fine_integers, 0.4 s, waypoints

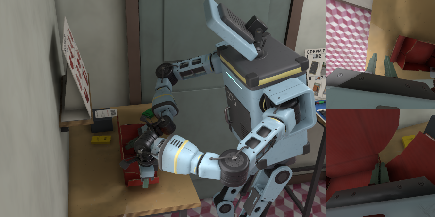R 560 -129 52, 88 -7 -48, -8 -100 1, 3. L 546 206 114, 2 -18 -98, -6 -98 18, 21. Base. Camera 753 1320 1089, -21 -84 -50, -97 24 0
56028,-12916,5240,26574,-992,15835,250,54628,20641,11414,29589,-833,359,2137,0,0,0

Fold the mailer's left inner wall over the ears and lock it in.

56007,-12984,4714,26404,-1000,15996,449,54554,18649,4806,29526,-835,195,2137,-31,-41,-2
